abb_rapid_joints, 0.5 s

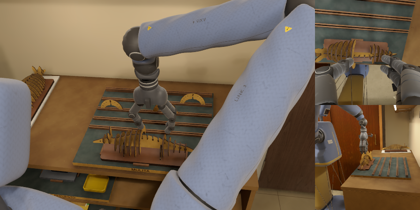R joints 138 33 -125 128 -64 27 -91, 588 -160 174, 1 -5 -100, 0 -100 5, 76, tips 0 -50 177, 15 48 178, -15 48 178. Torso joints 590. Base. Camera -147 -307 905, 75 14 -65, 14 -99 -4
MoveAbsJ [138.4,32.5,-124.8,128.2,-64.4,27.1,-91.0], vmax, fine, tool0;
g_MoveTo 75.6;
Set_thumb [0.0,-49.9,176.6];
Set_index [15.2,47.9,177.8];
Set_middle [-15.2,48.4,177.8];
Set_torso [590.4];
Set_base [0.0,0.0,0.0];

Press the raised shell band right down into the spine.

MoveAbsJ [137.3,32.2,-125.2,128.3,-64.4,26.0,-90.7], vmax, fine, tool0;
g_MoveTo 76.1;
Set_thumb [0.0,-50.3,176.6];
Set_index [15.2,48.3,177.9];
Set_middle [-15.2,48.1,177.8];
